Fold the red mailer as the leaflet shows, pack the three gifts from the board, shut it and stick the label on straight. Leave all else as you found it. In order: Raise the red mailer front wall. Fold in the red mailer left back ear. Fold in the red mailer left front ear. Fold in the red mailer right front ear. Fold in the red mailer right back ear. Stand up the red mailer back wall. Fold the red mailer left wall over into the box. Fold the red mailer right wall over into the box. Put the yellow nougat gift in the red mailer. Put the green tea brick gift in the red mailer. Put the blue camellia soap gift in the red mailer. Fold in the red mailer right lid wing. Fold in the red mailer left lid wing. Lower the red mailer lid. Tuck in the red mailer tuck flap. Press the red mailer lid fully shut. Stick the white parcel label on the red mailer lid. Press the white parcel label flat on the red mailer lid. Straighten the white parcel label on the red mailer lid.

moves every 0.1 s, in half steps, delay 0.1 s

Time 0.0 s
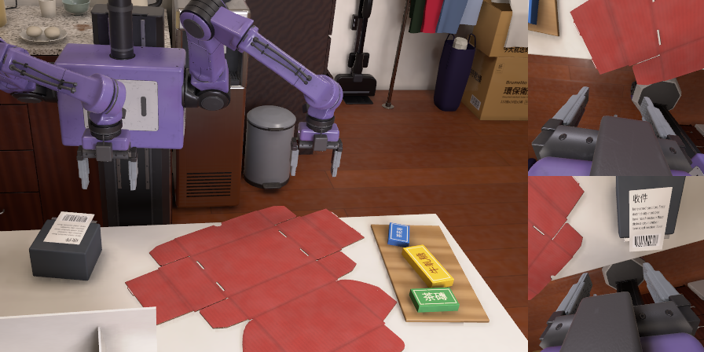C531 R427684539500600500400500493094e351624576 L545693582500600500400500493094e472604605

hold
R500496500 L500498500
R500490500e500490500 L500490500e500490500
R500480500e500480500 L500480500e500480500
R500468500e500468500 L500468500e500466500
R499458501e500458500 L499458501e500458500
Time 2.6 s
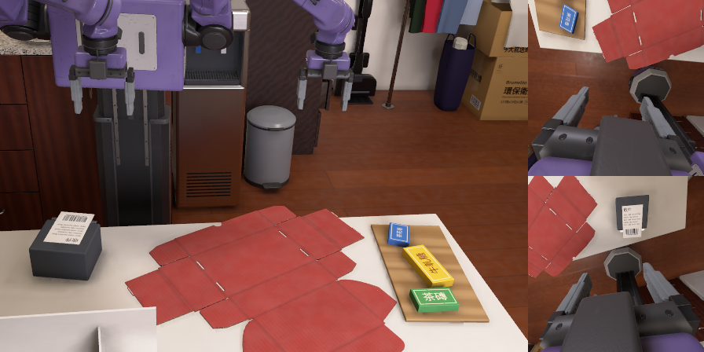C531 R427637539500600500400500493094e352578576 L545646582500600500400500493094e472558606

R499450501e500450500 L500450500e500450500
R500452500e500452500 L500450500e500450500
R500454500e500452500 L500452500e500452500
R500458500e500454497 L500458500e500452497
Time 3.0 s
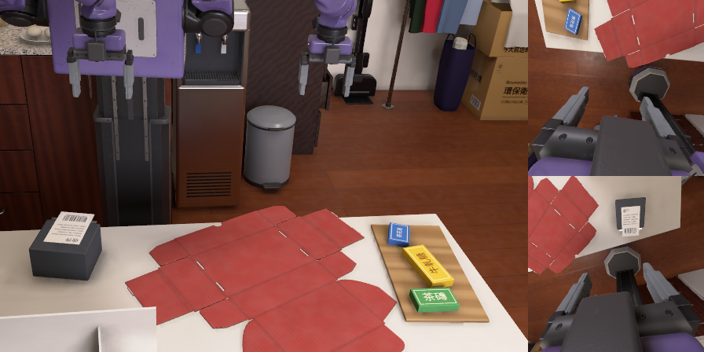C531 R427628539500600500400500493094e351569576 L545637582500600500400500493094e472549606

R500466500e499460496 L499468501e503458494
R500478500e499472496 L499480501e502470496
hold
hold
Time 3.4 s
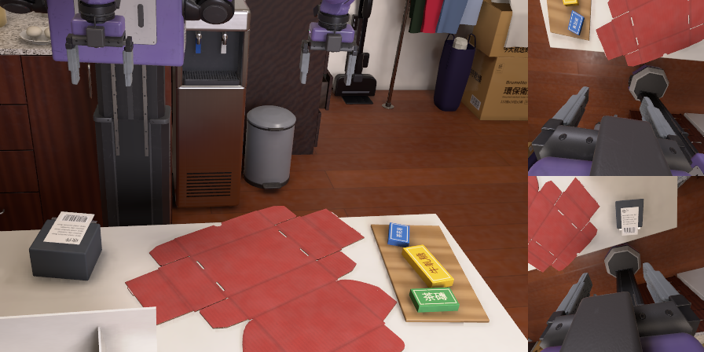C531 R427622539500600500400500493094e351562576 L545631582500600500400500493094e472542605

hold
B500500501
B499500506
L500498500 B498500515
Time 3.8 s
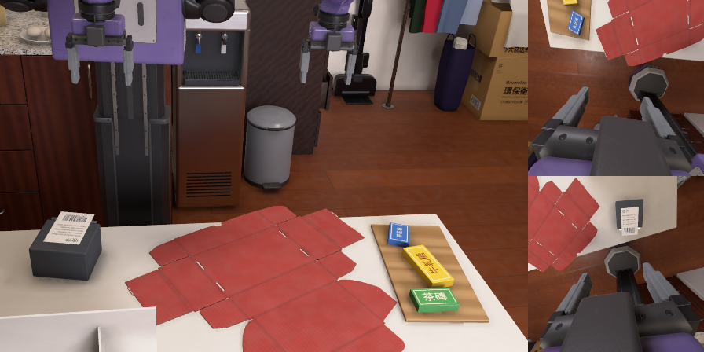C531 R427622539500600500400500493094e351561576 L545631582500600500400500493094e472541605

B498500526
R503498503 L503500503 B497500537
B496500546
R504500502 L503500503 B494500554
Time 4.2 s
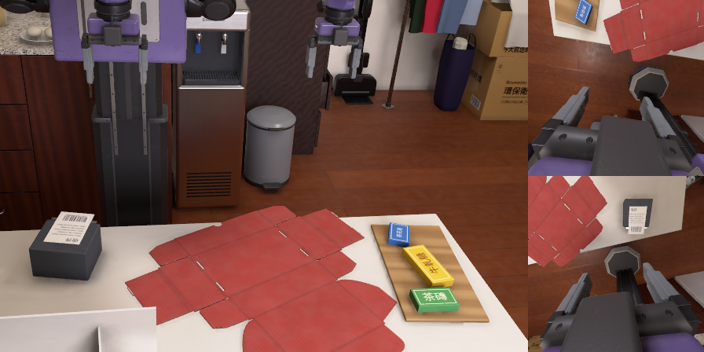C531 R436622541500600500401500485094e356561573 L550631594500600500401500485094e475541610

L501498504 B494500562
B493500569
R500498503 B493499575
L500500503 B492499580
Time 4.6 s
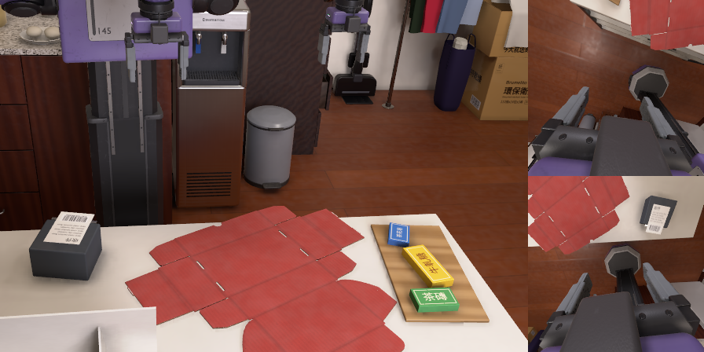C531 R456622550500600500405500468094e371561567 L559630622500600500405500468094e482541623

R501498501 B492499583
B491499586
B491499587
L499498501 B491499588
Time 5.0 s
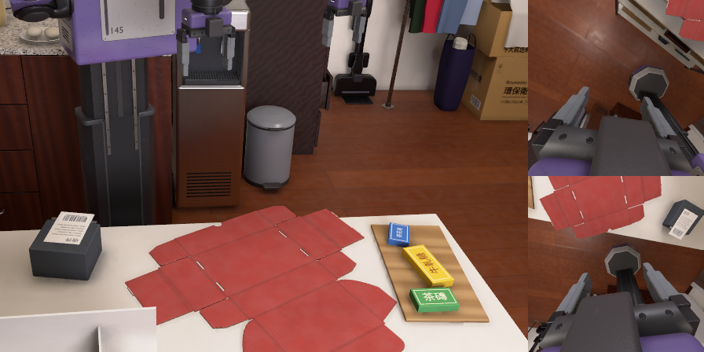C531 R480622566500600500415500447094e393561563 L563631661500600500415500447094e487541643

B492499586
B492499584
B492499580
B492499575
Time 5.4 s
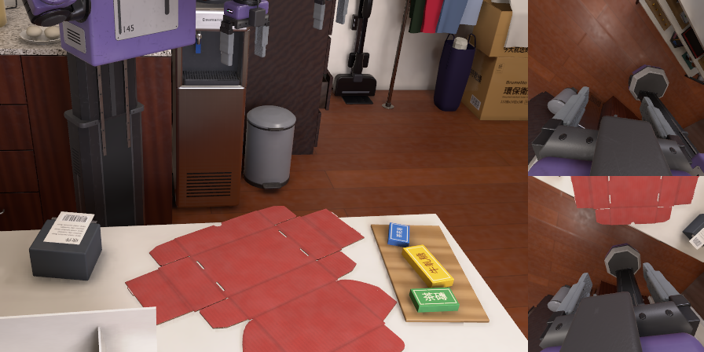C531 R499622588500600500431500428094e416561564 L557631700500600500431500428094e488541665

B493499569
L499498499 B494500562
B495500555
B496500547
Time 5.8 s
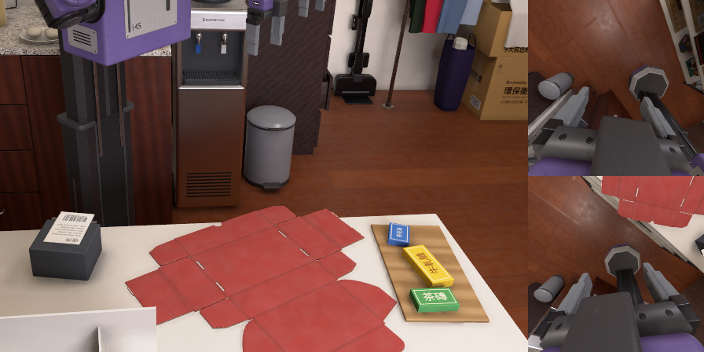C531 R510622608500600500446500416094e434561569 L546631729500600500446500416094e484541683

L502500496 B496500538
R497500497 B497500528
R497500497 B498500517
L499498496 B500500508
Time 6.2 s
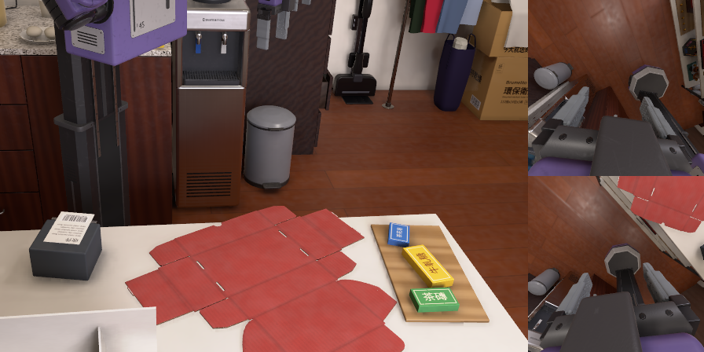C531 R514622619500600500454500411094e443561573 L538631743500600500454500411094e481541692

B506500502
B516500501
B527500501
B538500503
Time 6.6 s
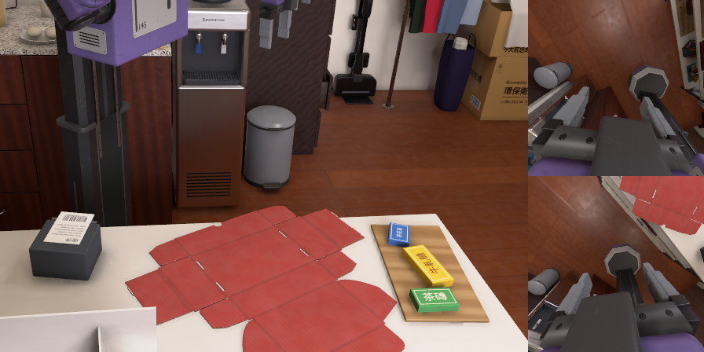C531 R516621619500600500455500411094e446561573 L540630742500600500455500411094e482541692

B548500504
B557500505
B564500505
B569500505
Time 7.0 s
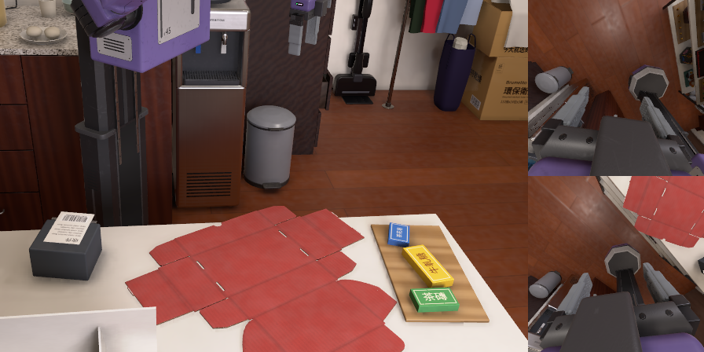C531 R536622610500600500456500410094e463561565 L558630734500600500456500410094e498541684

B571500505
B572500506
B571500506
B568500505
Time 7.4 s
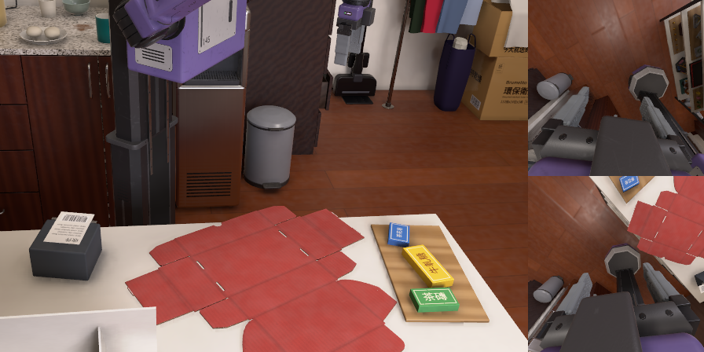C531 R563622599500600500457500410094e490561553 L583630723500600500457500410094e524541673

B563500505
B556500505
B547500504
B537500502
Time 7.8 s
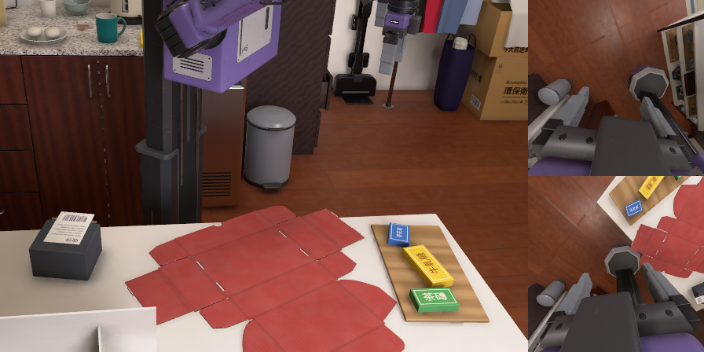C531 R586622590500600500458500409094e515561542 L605631714500600500458500409094e547541662

B526500502
B514500501
R493496501 B504500498
B500500490
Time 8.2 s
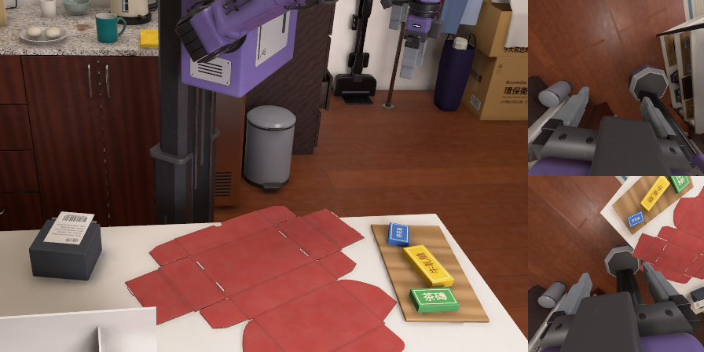C531 R595622586500600500459500409094e526561538 L613631711499600500459500409094e557541658

B499500479
L500498497 B499500468
L505500493 B499500459
R502502493 B500500450
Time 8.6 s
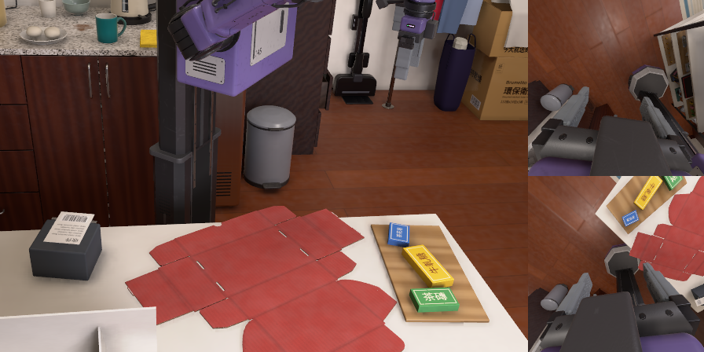C531 R591622581500600500453500412094e522561536 L616630704500600500453500412094e558541655

L500500497 B499500442
B499500435
L499498499 B498500429
L499498499 B499500423
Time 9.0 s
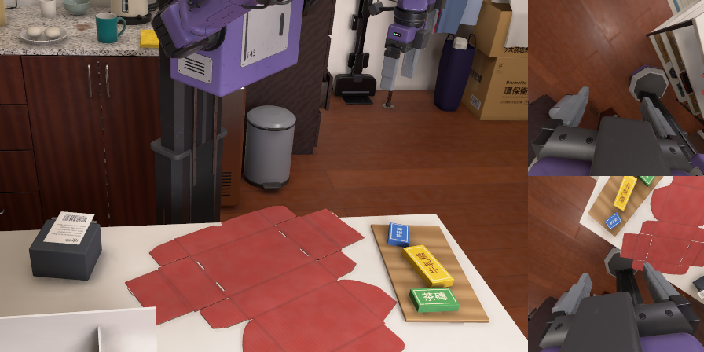C531 R583622566500600500441500419094e506561531 L626631684500600500441500419094e561541643

R499500499 B498500418
B498500415
L499500499 B498500413
B499500413
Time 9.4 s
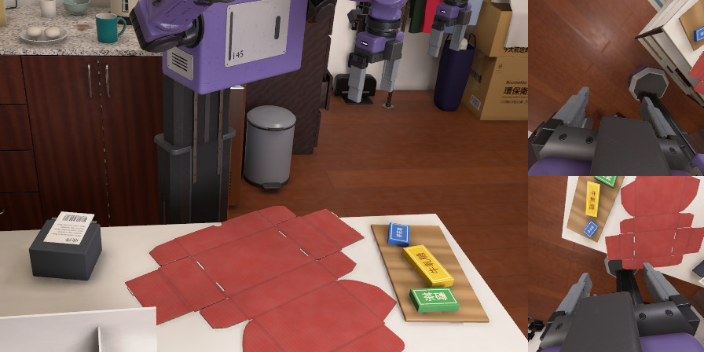C531 R562622543500600500423500437094e482561529 L634631646500600500423500437094e561541626

B499500413
B498500415
R500500500 B498500417
B498500422
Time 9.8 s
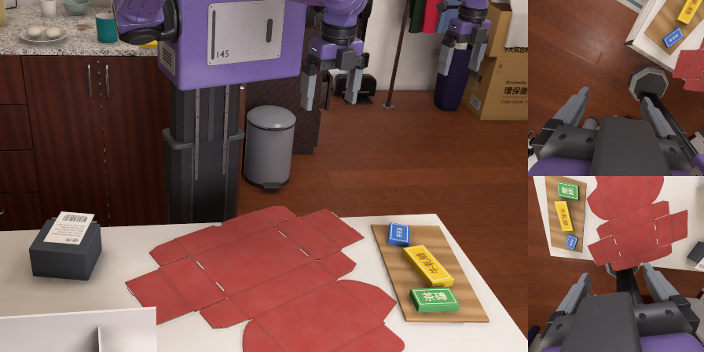C531 R541622529500600500411500454094e457561533 L633631614500600500411500454094e557541608

B498500427
B498500434
B499500442
L501500501 B499500451
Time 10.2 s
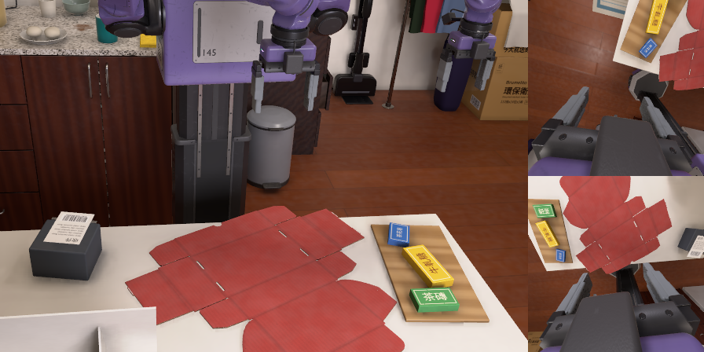C531 R515622519500600500403500476094e437561541 L625630581500600500403500476094e550541594

R503500500 L503500503 B499500460
B499500469
B500500479
R503500503 B500500489
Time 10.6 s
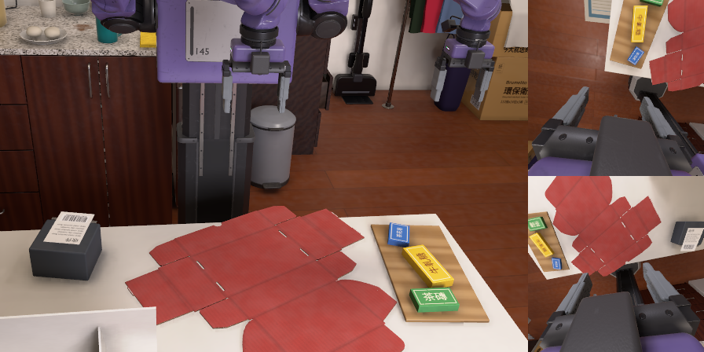C531 R503622516500600500401500486094e426561547 L618630567500600500401500486094e544541586

R504500502 L503500503
hold
hold
hold
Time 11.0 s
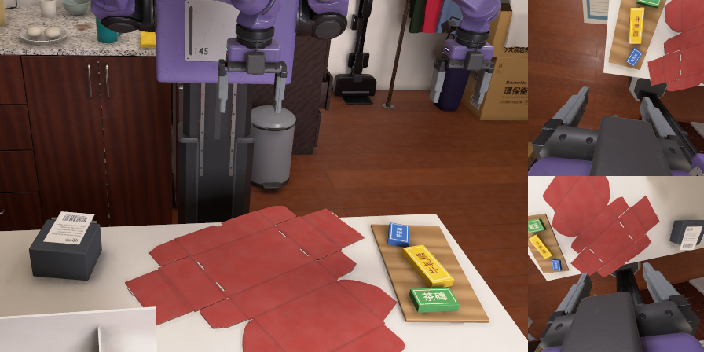C531 R502622516500600500401500488094e425561549 L618630566500600500401500488094e544541585

hold
hold
hold
L496508504504500502500
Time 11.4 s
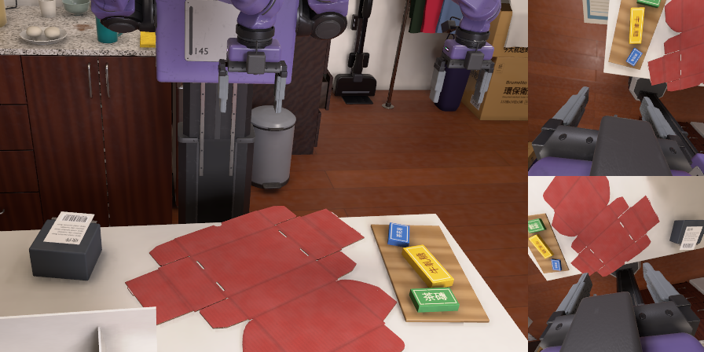C531 R502622516500600500401500488094e425561549 L618630566500600500401500488094e544541585

L488526511511498506500e510504493
L475550523522496512500e523508487
L462572535533494518500e538512482
L447592549544496522500e546520474
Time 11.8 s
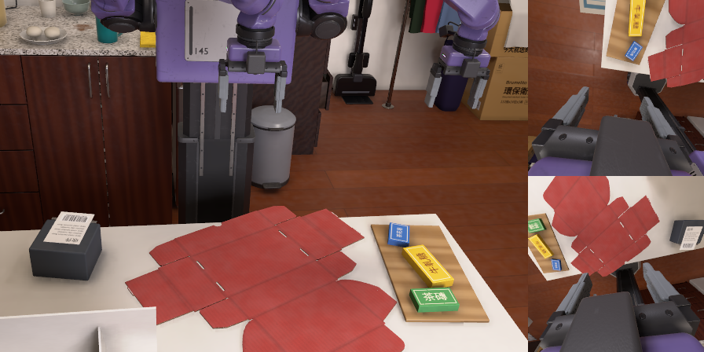C531 R502622516500600500401500488094e425561549 L615636568495600508401497486094e545542584

L434604564554496523500e558528468
L425610578563498524500e566536466
L417608590568502521500e575544463
L413604597571510518500e584554464
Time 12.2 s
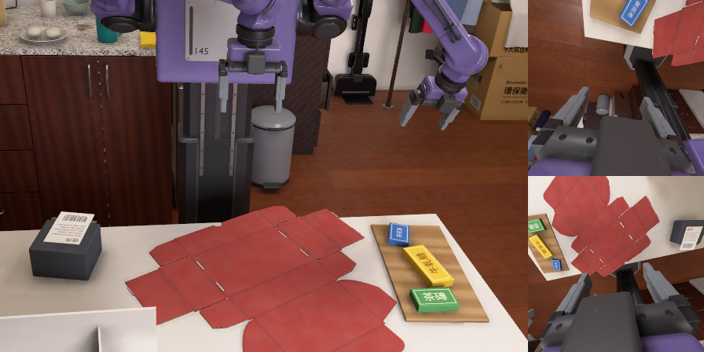C531 R502622516500600500401500488094e425561549 L604654580481590540403488481094e555546579

L413596597570518514500e589562467
L414590590563524510500e595572473
L420586579552530504500e596580480
L425584561535536497500e597586490
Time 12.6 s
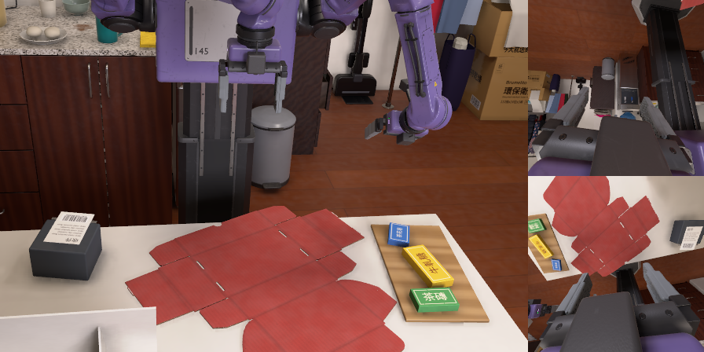C531 R502622516500600500401500488094e425561549 L588671596481563575402487486094e570557573

L428584540519538494500e593590498
L427586513498536489500e594592511
L426588484478528488500e592594524
L425588455460516486500e588592536
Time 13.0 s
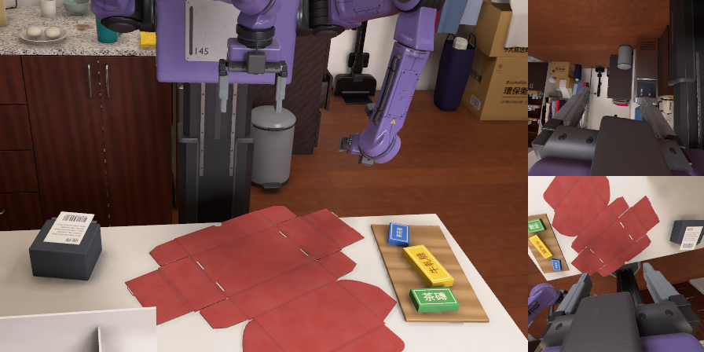C531 R502622516500600500401500488094e425561549 L577685603499554584401490505094e587573571

L427582426443502485500e579588547
L432570400433488483500e574582557
L443552379424474483500e568572565
L457534365421462485500e559566570
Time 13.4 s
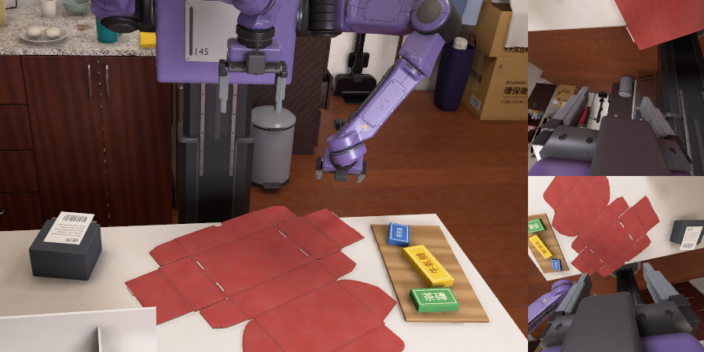C531 R502622516500600500401500488094e425562549 L562701590510578562401505510094e601589578

L476514359421454485500e552558574
L496498357424448488500e546550577
L514482362430448489500e540540572
Re499500499 L529472375435448489500e530528565
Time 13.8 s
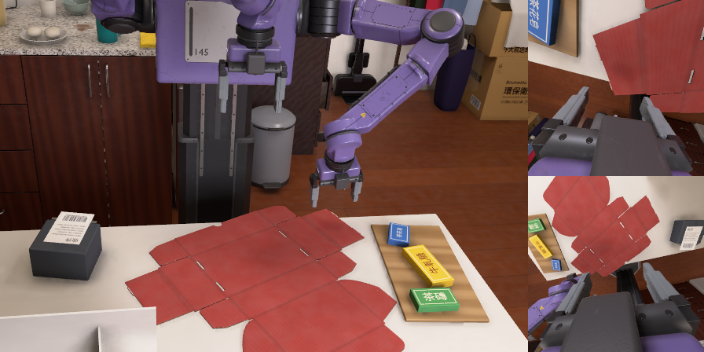C531 R502622516500600500401500488094e425562549 L559703565506597523403511478094e610600590

Re497502497 L535466394442452491500e522522556
L539464412452460492500e516518550
L535468435463468496500
L529476454475478496500
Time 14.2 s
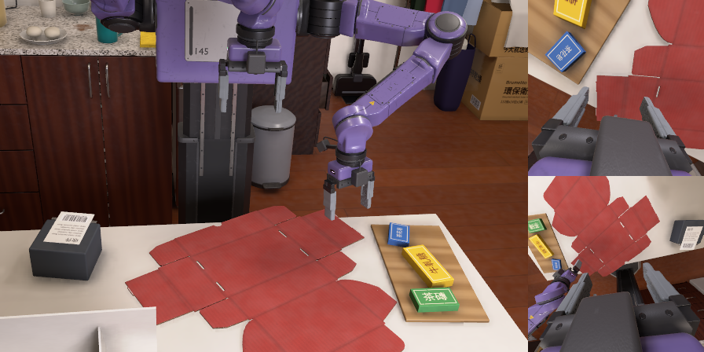C531 R502622516500600500401500488094e425562548 L565697547510599492414504449094e615604601

L517484474485486498500
hold
hold
hold
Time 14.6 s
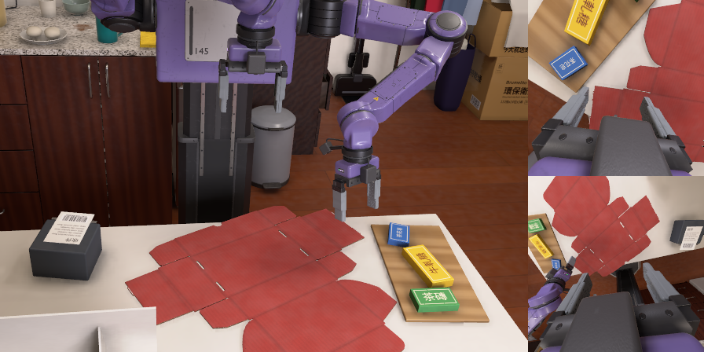C531 R502622516500600500401500488094e425562548 L568695542512598484419500442094e616605604

hold
L500500500
R500500500
R500502494497500500500
R501508480493500498500
R503516459483498496500
R504524436475496493500
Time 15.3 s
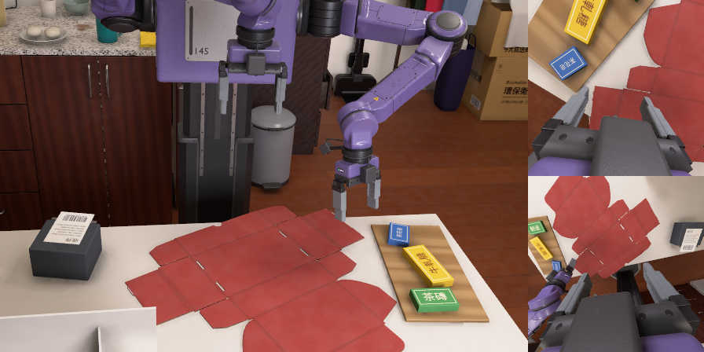C531 R502623514500600498401500488094e425562548 L568695542512598484419500442094e616604604

R508530417466494493500
R511532397458492490500
R517534383449488489500e495534480
R522534374444484486500e492542477
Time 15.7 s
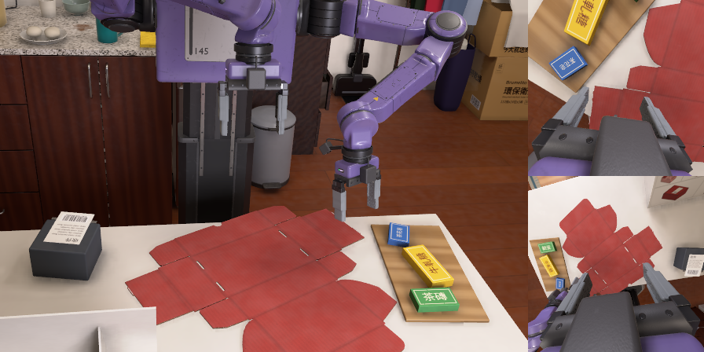C531 R504628499505597477401502484094e425565546 L568695542512598484419500442094e616604604

R529530370440478485500e491548476
R536526371436470483500e490550477
R547520383431462482500e488556475
R558520403433452480500
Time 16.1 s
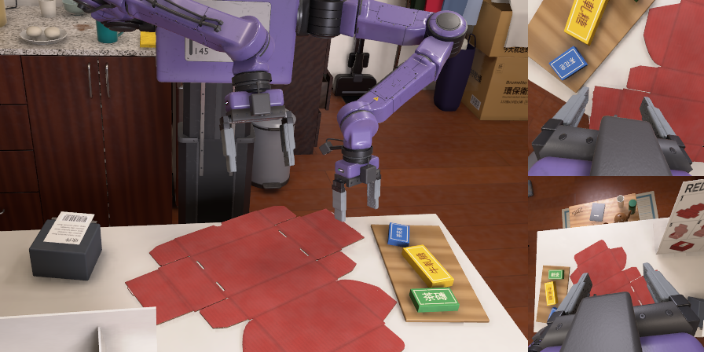C531 R508633479517585450404502472094e424573542 L568695542512598484419500442094e616604604

R569518428434444482500
R576506452436436480500
R579484473437432479500e484556485
R574466494440428479500e478546491
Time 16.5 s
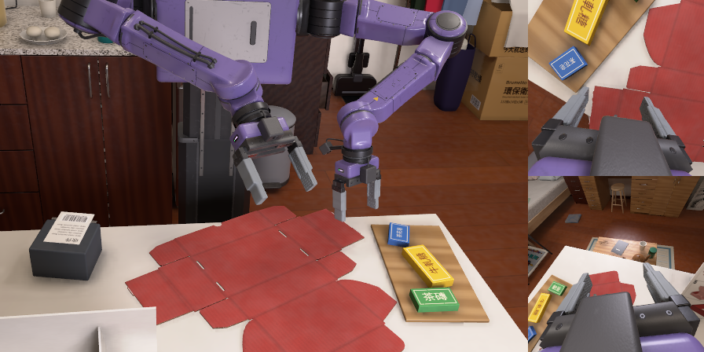C531 R521636464549554431421494440094e422583538 L568695542512598484419500442094e616604604

R563470518447426487500e479544492
R546494542455422498500e475546493
R527528559464422511500
R506564568471424524500e475548496
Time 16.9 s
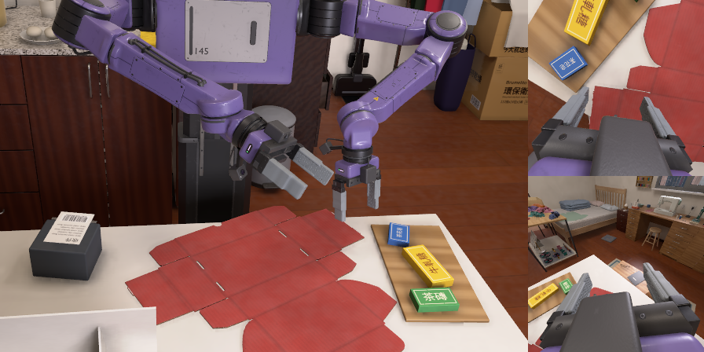C531 R532632467580530447453476415094e419591537 L568695542512598484419500442094e616604604

R482598569476428539500e475548499
R455626563482436552500e477548499
R427644551488444563500e479542501
R401654537490456569500e480538502 Le500498500
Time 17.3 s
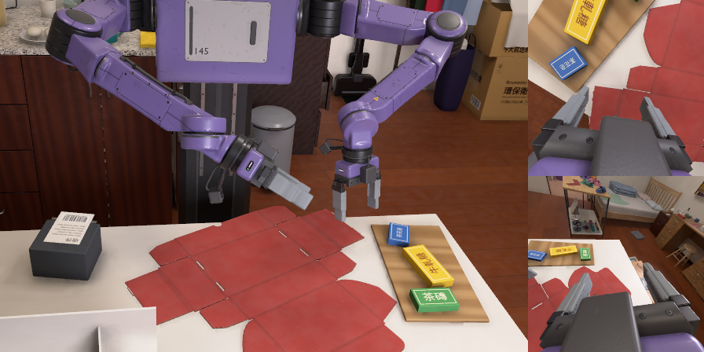C531 R529649479587545478499458409094e415599536 L568695542512598484419500442094e616604604

R382652519491464573500e483534505
R365644504491474576500e484532504
R359628491490482575500e489526502
R358608482490488572500e486522505 Le497502503
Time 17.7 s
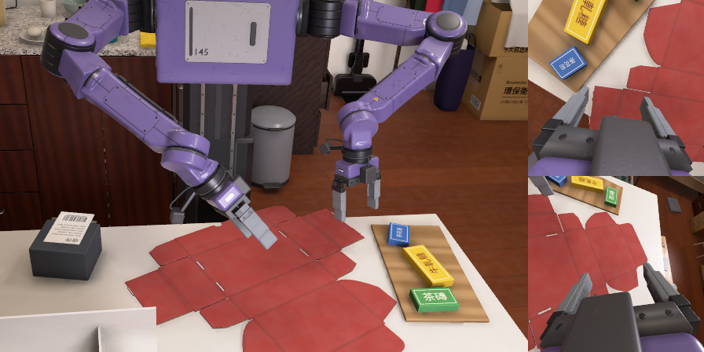C531 R508675482563577491537461416094e412605537 L568695542512598484419500442094e616605604

R362588475489494565500e490520504
R374570475489498559500e490522504
R389550474489500551500e494512503
R409536478491500541500e494512503
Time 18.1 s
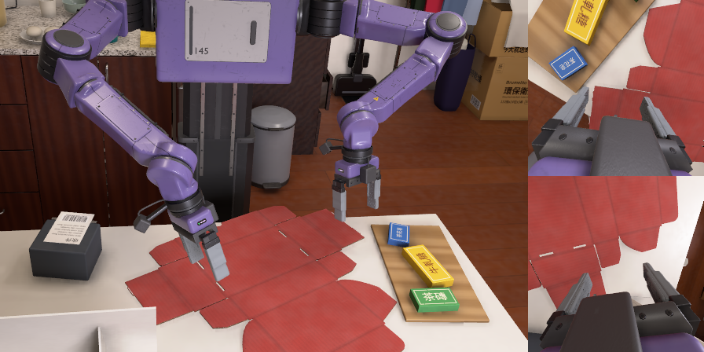C531 R485691478530595487553472420094e409610537 L568695542512598484419500442094e616605604

R431522482493502531500e500506500
R457514488496502520500e497506503
R479506495
R493502498498500504500
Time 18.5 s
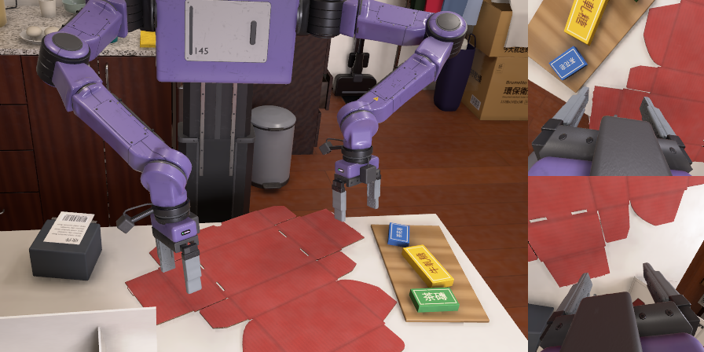C531 R473695475513598484557479420094e408611538 L568695542512598484419500442094e616605604

hold
hold
hold
R509540492500500500460 L509540492499500499460
R518580484500500500460 L518580484499500499460
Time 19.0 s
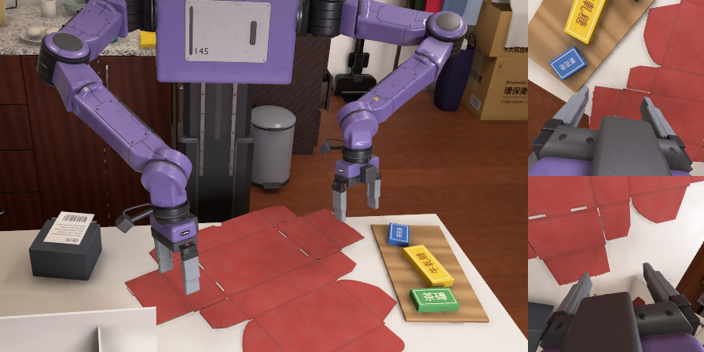C531 R473695475512598483557479420094e408611538 L568695542512598484419500442094e616605604

R523616481500500500460 L523614481500500500460
R523616481500500500460e573578511 L521616481500500500460
R515592489500500500460 L513592491499500501460
R506560497499500499483 L504560499499500501477
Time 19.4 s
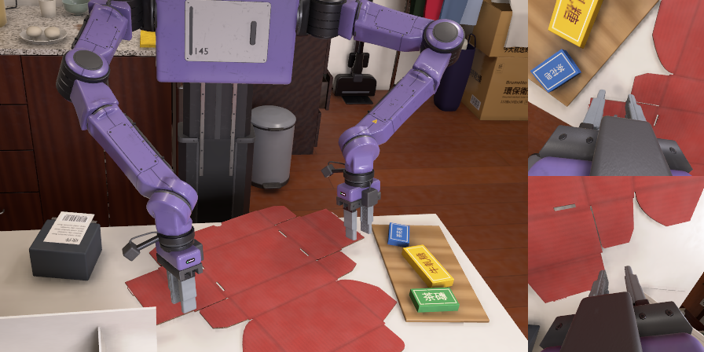C531 R476711472512598484557480420017e419621538 L571711539513598484419501442023e613609597

R497528506 L497526506
R490512512 L490510509
R478502523500504500500 L488502508500506500500
R468500533500510500500 L487500504500510500500
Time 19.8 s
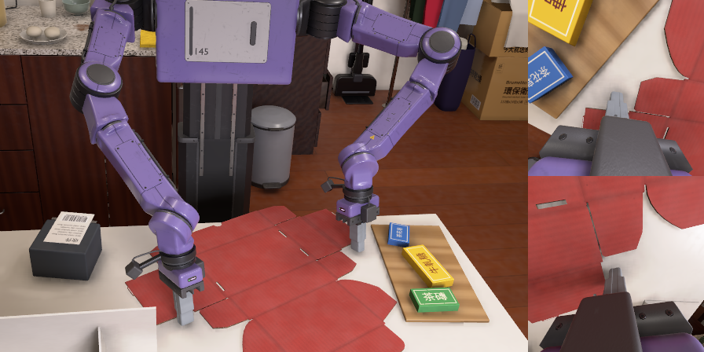C531 R477719473512598483557479420000e422626539 L572719539512598483419500442000e612612594

R460500542500514500500 L486500499500514500500
R457500548500514500500e433480504 L485498498500514500500
R456500549500514500500 L483500499500514500500
R457500551500514500500 L486500499500514500500e499504499
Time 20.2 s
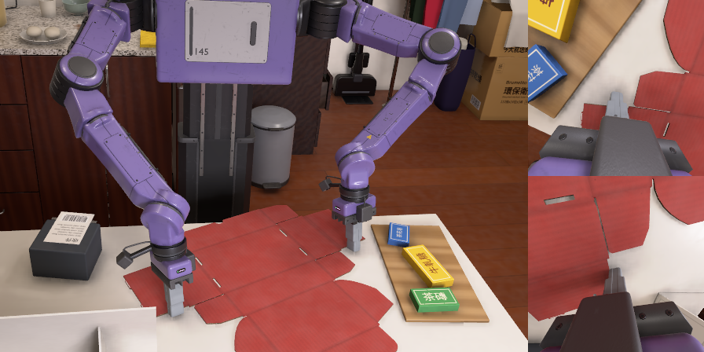C531 R470719479511598482551479417000e412622539 L569719540511598482415500447000e611612593

R457500548501514501500 L484500501500514500500e497506497
R460498545501512501500 L486498499500512500500e500504500
R475488529 L492486497500508500500
R491472517501504499514 L493474498500504500516
